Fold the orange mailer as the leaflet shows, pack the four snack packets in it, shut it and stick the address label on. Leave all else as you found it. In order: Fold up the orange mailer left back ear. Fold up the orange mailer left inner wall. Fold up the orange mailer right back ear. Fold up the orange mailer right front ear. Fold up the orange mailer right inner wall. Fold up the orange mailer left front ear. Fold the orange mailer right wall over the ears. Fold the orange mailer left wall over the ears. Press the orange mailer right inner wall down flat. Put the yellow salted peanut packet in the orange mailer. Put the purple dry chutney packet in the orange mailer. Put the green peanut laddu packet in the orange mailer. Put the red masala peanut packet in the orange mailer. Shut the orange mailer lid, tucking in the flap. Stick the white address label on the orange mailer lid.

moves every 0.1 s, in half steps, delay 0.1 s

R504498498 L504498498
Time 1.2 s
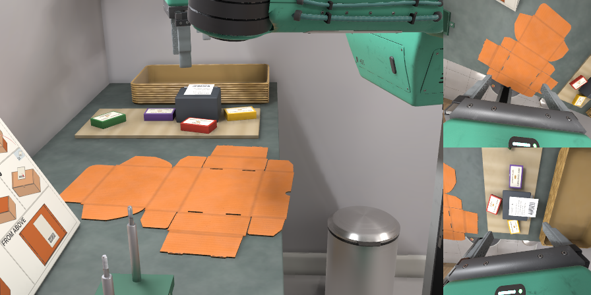C521 R484565641500600501482499598110e568473660 L480553508501600500483500599110e504514419

B499502496
B495508485
B490516470
B485523455
B481529443
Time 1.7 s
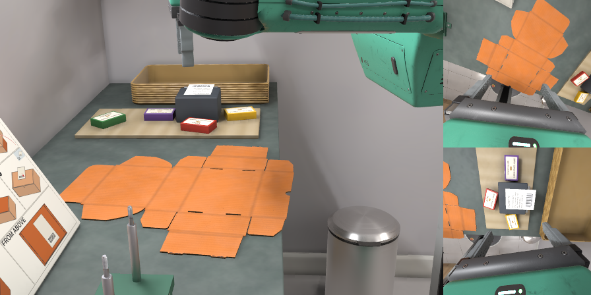C521 R499566645500600501490499599110e585473657 L484553513501600500491500600110e501514422

B478534434
B477538428
R499498498 L499500498 B476539425
B477539426
B478536430
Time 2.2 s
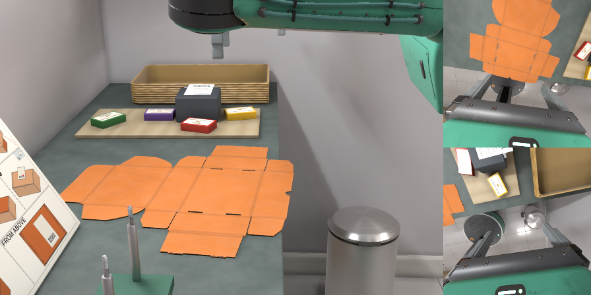C521 R550565649500600501515499599110e635473640 L502553526501600500516500599110e495514434

B480532438
B483526449
B488519463
B493511478
hold
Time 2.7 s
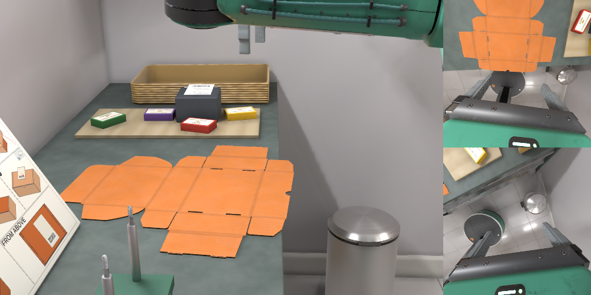C521 R583565645500600501532499595110e665474622 L515553531501600500532500595110e493514442

hold
hold
hold
hold
hold
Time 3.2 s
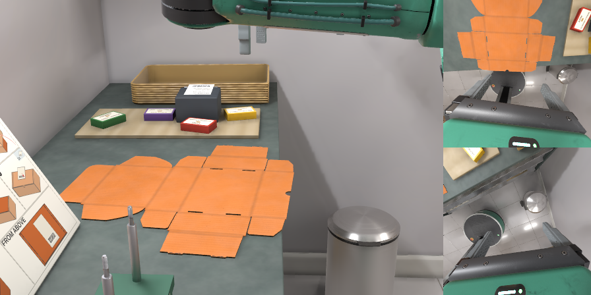C521 R583565646500600501532499595110e666473622 L515553532501600500532500595110e493514442

hold
hold
hold
hold
hold
R503504497e497510503 L501506497e501508502
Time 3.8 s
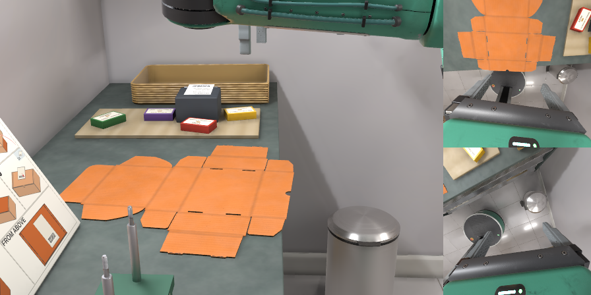C521 R583565646500600501532499595110e665473622 L515553532501600500532500595110e493514442

R501520497e497526503 L501520497e501522502
R501536497e495542504 L501536497e501540502
R501548497e496550506 L501548497e501548502
R501550497e494550507 L501552497e501550502
R501546497e495548504 L501546497e501546502
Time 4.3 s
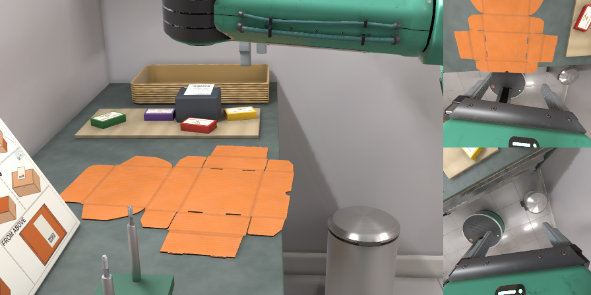C521 R583574646500600501532499595110e665483623 L515562532501600500532500595110e493524442

R503540497e497548503 L503542497e501546502
R503536497e499546503 L503538497e501542502
R501528497e498540501 L501528497e502536504
R502512499e497526499 L501512497e502520504
hold
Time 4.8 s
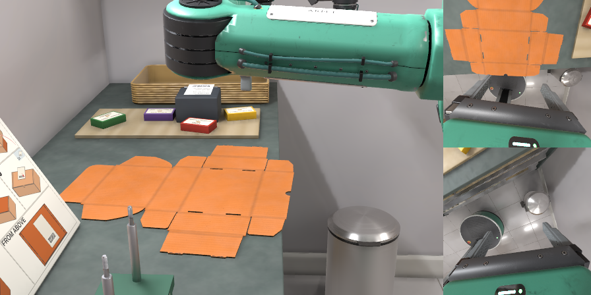C521 R583584646500600501532499595110e665492622 L515572532501600500532500595110e493533442

hold
hold
hold
hold
R501500497
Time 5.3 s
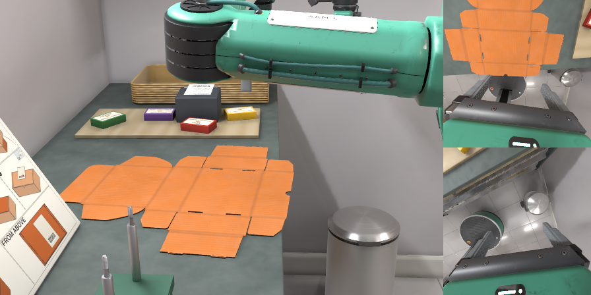C521 R583584646500600501532499595110e665492622 L515572532501600500532500595110e493533442

R502502495498502501500
R506506493e506516508
R508510492496504502500e511526511
R509516490494506502500e514534513
R508520488493508503500e517540514
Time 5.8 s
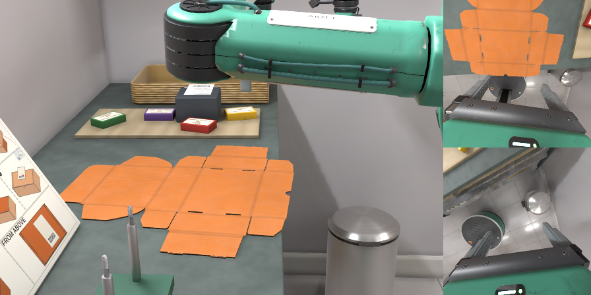C521 R584586645499600498534502594110e668496623 L515572532501600500532500595110e493533442

R507526482493508503500e518550516
R504530479492508501500e516554517
R500532474490508502500e512558519
R495534467488506503500e511568521
R490536461488504503500e503572523
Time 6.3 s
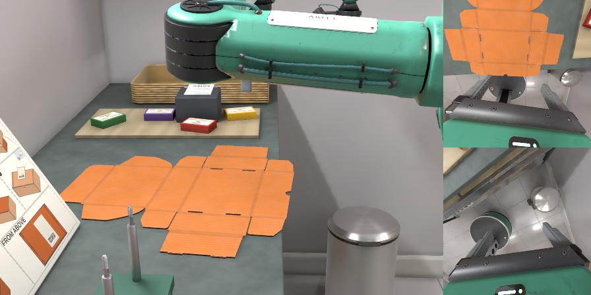C521 R584594640496599490541510591110e673510627 L515572532501600500532500595110e493533442

R481538456488504503500e495574524
R475536452487502501500e487578525
R466534447487500501500e481580526
R460530443489498500500e472576525
R456524438492496501500e460568524
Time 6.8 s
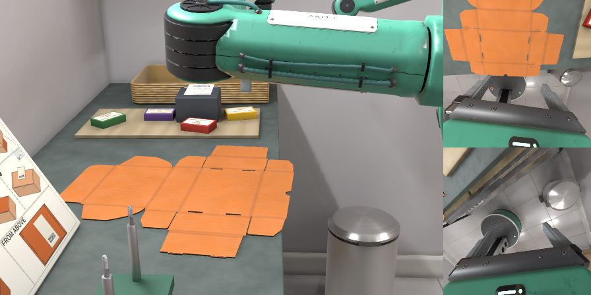C521 R577604628494598479542521588110e669529633 L515572532501600500532500595110e493533442

R453518435494494501500e452564525
R450514434496492500500e444556522
R447508436499492498500 L501498497
R450504439502490499500
R451496441504488500500e429534517
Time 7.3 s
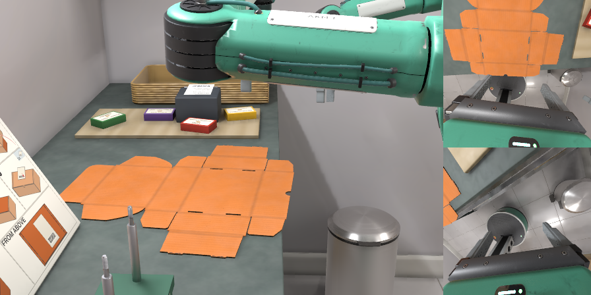C521 R564609613496597475537524590110e655543639 L515572532501600500532500595110e493533442

R452490444506488499500e424516515
R455486450508488499500e423502513
R459484454511490500500e425500508
R463482459513490499500e429494506
R469480463513490501500e436488503
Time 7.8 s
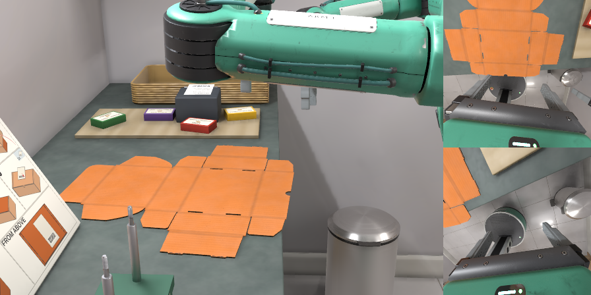C521 R552607601499598481528518594110e640545641 L515572532501600500532500595110e493533442

R472480471513492501500e440480502
R476480475513494501500e448482500
R479480481513494501500e452482499
R482482484512494502500e460480498 Le501496502
R487484486509496501500e469478498
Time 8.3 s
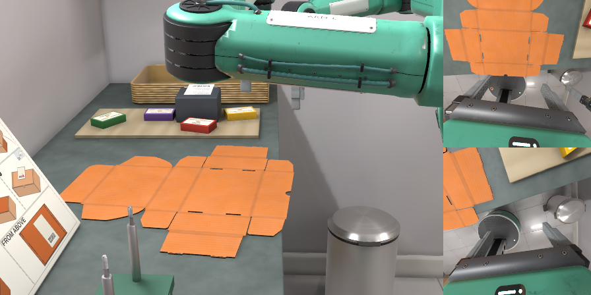C521 R544602594500600493522507597110e626540642 L515572532501600500532500595110e493533442

R492488491509496501500e470484495 Le500506500
R493490494e479486496
R496494495504500500500e489498500
R498494496e494500501
Re493498499
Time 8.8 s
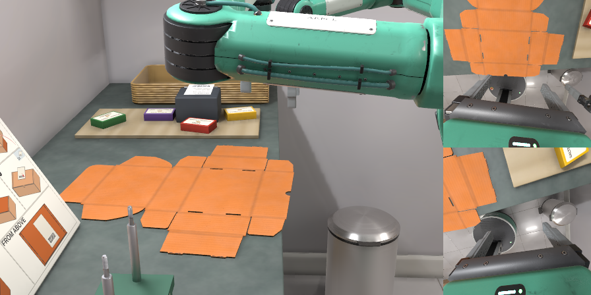C521 R541600592500600500519500598110e620536641 L515571532501600500532500595110e493532442

hold
hold
hold
hold
R503498497
R505496496
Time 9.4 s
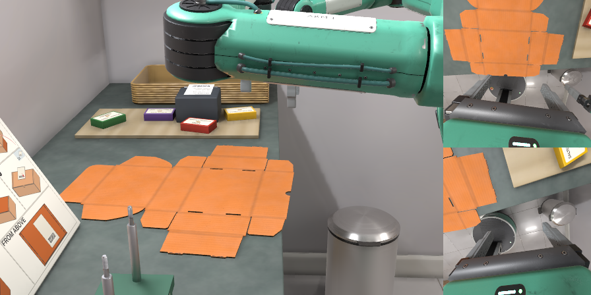C521 R542600592500600500519500598110e620536641 L515572532501600500532500595110e493533442

hold
hold
hold
R472504460500500500490 L474520463498498501460
R445510421 L446542430498496501460
R428512398 L428552409498494501460
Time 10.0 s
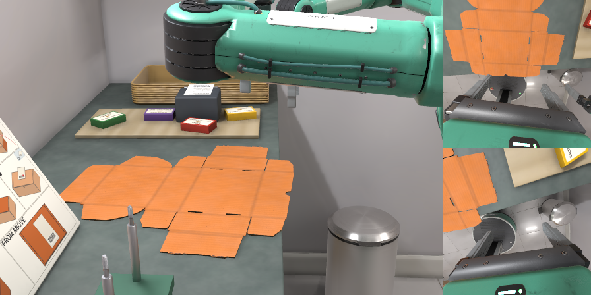C521 R540600590500600500519500598102e616536641 L513573530500600499532501595106e492533440

R431510399e376496459 L431550410496494502460
R435510404e382494453 L437550414494494502460
R437510407 L439550417494494502460
R433512405 L436552416496494502474
R431512403 L433548413496494502500
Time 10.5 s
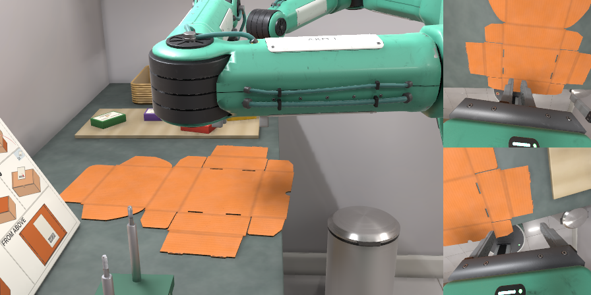C521 R519604562500600500519500598100e579536628 L493588506499600496526504596000e491542413

R432512403 L434552411496494502500
R437512407e409510424 L435550415496494502500
R447508422e429506435 L435550415496494502500
R461506445e450506449 L437548418496494502500
R481504471e476504475 L450540434496496502500
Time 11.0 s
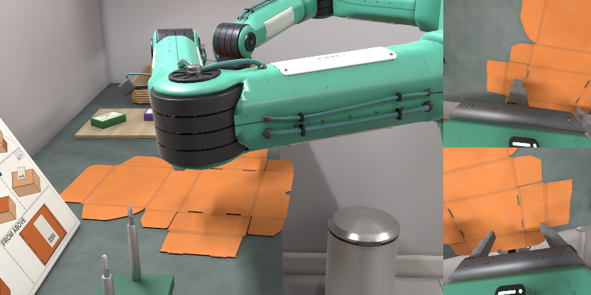C521 R502607540501600500519500598100e558538611 L474602484499600493521507598000e495548395

L463526453496496502500
L482510477
L497504493
hold
R503498501500498500500 L503498501
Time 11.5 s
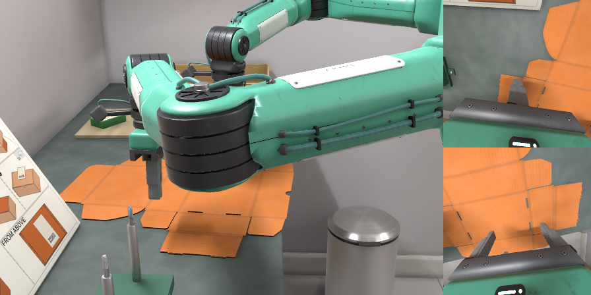C521 R500607538500600500519500598100e557538610 L467607475499600491519509598000e496549391

hold
hold
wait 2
R501500502 L503496501
R502500504
L504496500
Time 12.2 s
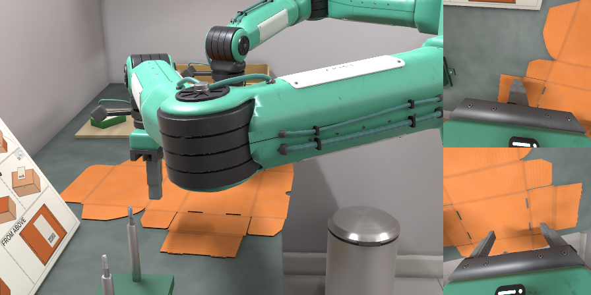C521 R500607538500600500518500598100e557538610 L467607475498600491519509598000e496549391

hold
hold
hold
Le498490505
L503498501e495466509
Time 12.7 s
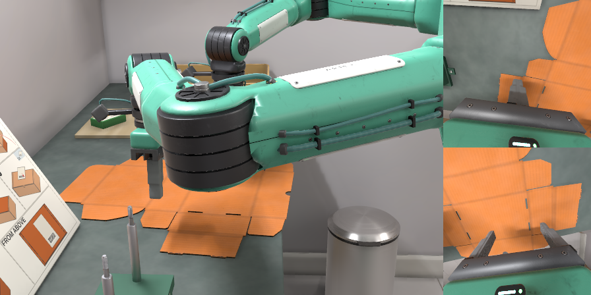C521 R500608538500600500518500598100e557538610 L467607475498600491519509598000e496549391

Le493442509
Re498508496 Le494438511
Le497440512
L503498501500502500500e497438519
Le499438522
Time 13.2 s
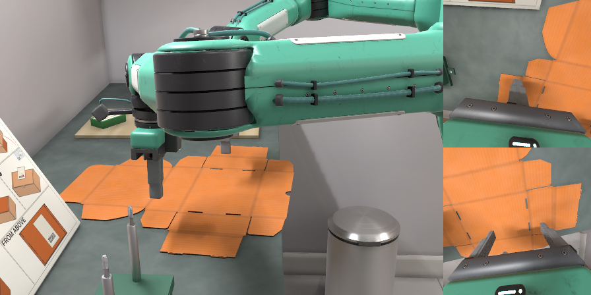C521 R500607538500600500518500598100e557538610 L467607476498600491518509598000e496536392

Le500458515
hold
hold
R502498499
hold
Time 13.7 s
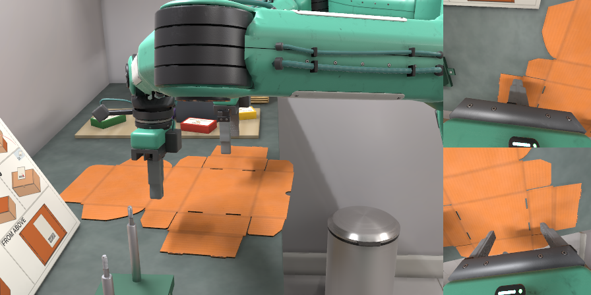C521 R500607538500600500518500598100e557538610 L467607476498600491519509598000e496527395

hold
R502518499 L497516503
R504548498 L490544507
R504572500 L486566508e488532529
R503576501 L487572505500498500500e489534526
R504566498 L495562504
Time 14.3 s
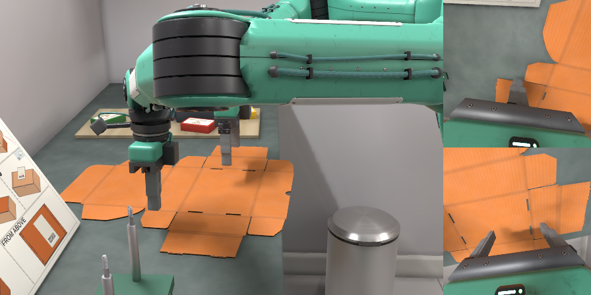C521 R501618538500600500518500598100e557545609 L465617477498600491519509598000e494532399

R504548498 L501546502
R504528498499502503500 L502526499
R503510501 L502510499
hold
hold
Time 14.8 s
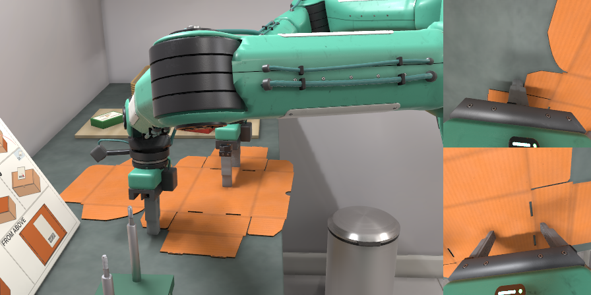C521 R501627538499600501519499598100e556549609 L464626477498600491518509598000e493536400

L503504501
L503506501
L503508501
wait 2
R503512501 L505504511
R503516501 L505498522
Re499506498 L506484524
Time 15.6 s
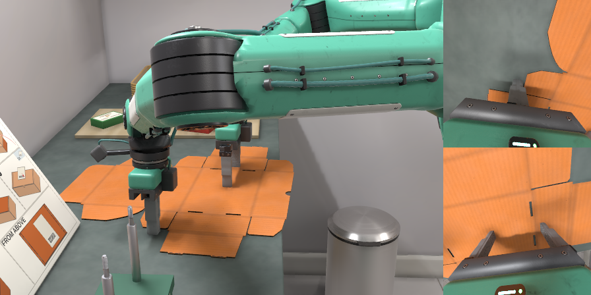C521 R501627538499600501519499598100e556549609 L464626477498600491518509598000e493536401

L502470514502500499500
L504456520
L506450530506500499500
L510448544510500498500
L512458554512500497500
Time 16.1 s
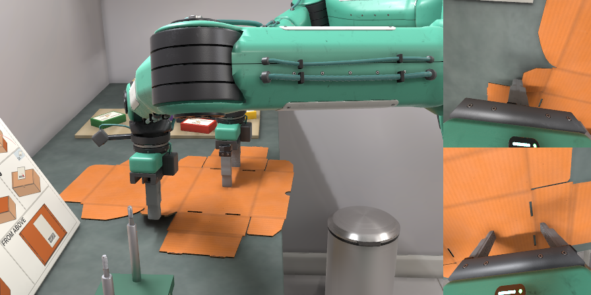C521 R501627538499600501519500598100e556548609 L465617482499600492518508598000e493532403

L512472564514502496500
L513488571516500497500e494502531
L512506569516500497500
L511520563514500498500
L510540550513500499500
